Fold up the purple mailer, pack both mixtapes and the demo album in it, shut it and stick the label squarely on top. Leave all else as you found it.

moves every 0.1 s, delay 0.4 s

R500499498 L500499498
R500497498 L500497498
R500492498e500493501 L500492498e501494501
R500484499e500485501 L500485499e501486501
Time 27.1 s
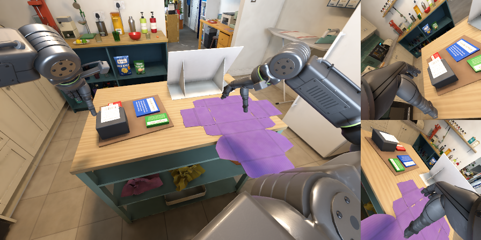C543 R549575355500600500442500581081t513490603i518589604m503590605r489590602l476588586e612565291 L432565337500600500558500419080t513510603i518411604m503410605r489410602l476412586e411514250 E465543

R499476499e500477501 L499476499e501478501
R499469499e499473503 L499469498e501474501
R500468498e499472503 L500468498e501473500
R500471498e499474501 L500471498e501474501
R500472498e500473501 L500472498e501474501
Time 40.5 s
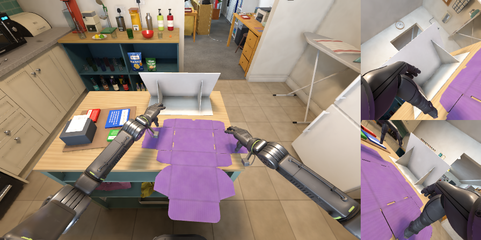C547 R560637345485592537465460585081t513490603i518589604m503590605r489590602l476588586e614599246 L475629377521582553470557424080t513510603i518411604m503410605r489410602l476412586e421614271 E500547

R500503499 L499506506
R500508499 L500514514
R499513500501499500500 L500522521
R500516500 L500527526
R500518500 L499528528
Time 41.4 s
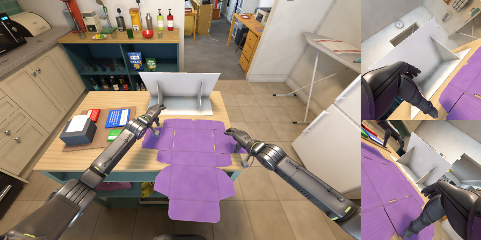C547 R560641346484591538465459584081t513490603i518589604m503590605r489590602l476588586e613600246 L475636383521582553470557423080t513510603i518411604m503410605r489410602l476412586e424612276 E500547

R497513502 L501515500499500501500
R496508505 L501510491498500501500
R498504510 L497506479496500502500
R502504516 L492506469495500502500
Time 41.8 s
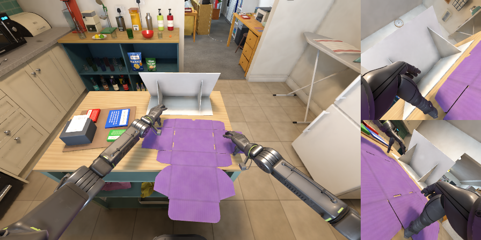C547 R560647346484591538464459584081t513490603i518589604m503590605r489590602l476588586e612602246 L475645392522582553470558424080t513510603i518411604m503410605r489410602l476412586e430608284 E500547

R505504521t501504502 L487506459493500503500t503506498
R506503525t499508503 L485507451491500504500t502508498
R504503527t497510504 L484507443490500504500t502510497
R501503529t496513505 L486507437491500503500t504512496
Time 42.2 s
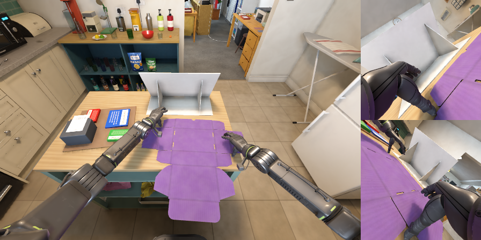C547 R560651348484591538464459584081t512486602i518589604m503590605r489590602l476588586e610604248 L475649391521583552469556423080t511505605i518411604m503410605r489410602l476412586e431608284 E500547

R497503529502500501500t496515505 L488506432493500502500t504513496
R493502529t497516505 L492506429495500502500t505512496
R488502528503500501500t498516505 L495505428t505510496
R485502527504500501500t500516505 L499505428498500501500t505509497
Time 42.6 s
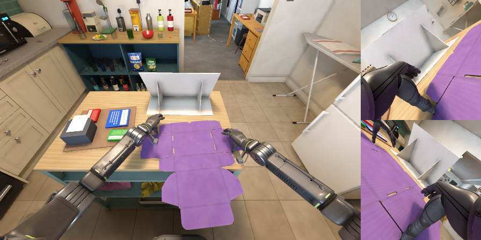C547 R562651355485592536464461585081t515481600i518589604m503590605r489590602l476588586e609602256 L471650377517588544467548418080t511504605i518411604m503410605r489410602l476412586e422614273 E500547

R480502526505500502500t502515504 L503505430497500501500
R477502525506501502500 L507505433496500501500t504504499
R473502525506501503500t505510503 L511506435495500501500
R470502525506501503500t505506502 L514506438495500501500t505503499e502502453
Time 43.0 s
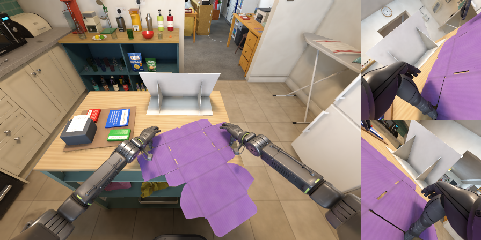C547 R560651365484592536464460585081t510486602i518589604m503590605r489590602l476588586e606601265 L468651354515591538466541415080t511512603i518411604m503410605r489410602l476412586e414618255 E500547

R466502524506500502500t507503501 L518505442495500501500t504502500e506502457
R464501522506500502500t507501501 L520502447495500502500t499496502e510501462
R464502519505500502500t508500500 L521501453496500502500t497494502e513502467
R466502516505500502500t508499500 L521501461496500502500
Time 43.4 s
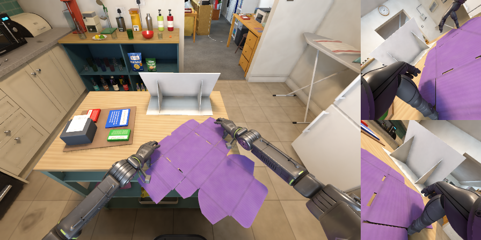C547 R553650373483590540465456583081t508496605i518589604m503590605r489590602l476588586e599604271 L470651332513593534465536413080t513514602i518411604m503410605r489410602l476412586e411620237 E500547

R473502511t509498500 L516501471
R481503508t509497500 L512501480
R489503505502501501500t509496500 L506500489499500500500
Rt509497499
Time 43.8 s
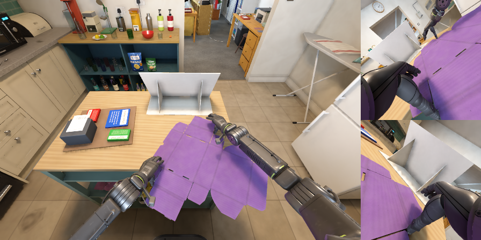C547 R542650381481588545466452581081t509496605i518589604m503590605r489590602l476588586e589608276 L476653313512595529465531412080t515514602i518411604m503410605r489410602l476412586e414620223 E500547

Rt509497500
hold
Rt509498500
R498504499
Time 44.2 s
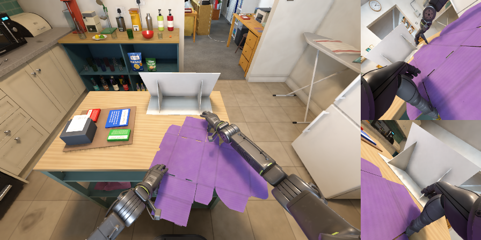C547 R535649384481586546466450579081t511492604i518589604m503590605r489590602l476588586e582609279 L481653305511596527465529411080t513511603i518411604m503410605r489410602l476412586e417621217 E500547

Rt510497499
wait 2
Rt510497499
Rt510496499 L500501500
Lt500499501
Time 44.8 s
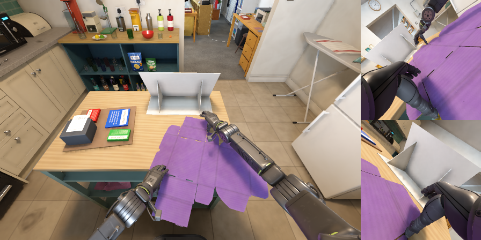C547 R535649384481586547466449579081t511491604i518589604m503590605r489590602l476588586e582609279 L481653305511596526465528411080t513511603i518411604m503410605r489410602l476412586e418621217 E500547

hold
Rt510496499 Lt500498501
Rt510495499
L499500500t500497501
hold
